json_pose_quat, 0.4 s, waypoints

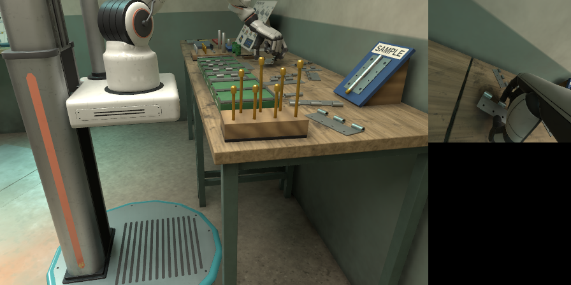R 645 489 836, 4 0 -100, 90 -43 3, 22, tips 23 35 156, 24 97 155, 9 61 94, -14 58 84, -30 58 76. Base. Camera 165 -906 1118, 13 89 -43, 99 -16 -2
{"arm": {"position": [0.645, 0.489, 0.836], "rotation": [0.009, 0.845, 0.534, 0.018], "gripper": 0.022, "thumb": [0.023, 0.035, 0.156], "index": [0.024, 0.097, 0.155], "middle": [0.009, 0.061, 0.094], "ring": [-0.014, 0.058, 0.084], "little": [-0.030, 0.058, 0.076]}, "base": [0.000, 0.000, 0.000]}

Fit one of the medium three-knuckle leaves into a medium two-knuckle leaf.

{"arm": {"position": [0.613, 0.449, 0.889], "rotation": [-0.001, 0.897, 0.442, 0.016], "gripper": 0.008, "thumb": [0.026, 0.054, 0.148], "index": [0.026, 0.082, 0.150], "middle": [0.009, 0.062, 0.090], "ring": [-0.015, 0.059, 0.080], "little": [-0.030, 0.059, 0.073]}}
